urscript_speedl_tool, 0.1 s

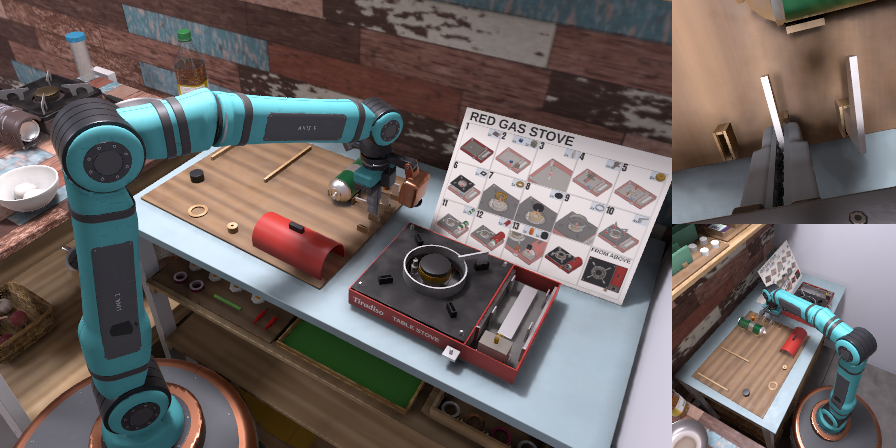R 84 784 1017, 0 100 0, 56 0 83, 3. Camera 830, 0 64 77, 100 0 0

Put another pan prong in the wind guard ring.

speedl(in_tool([0.001, -0.006, -0.095, -0.01, -0.02, -0.05]), a=5)
rq_move(255)
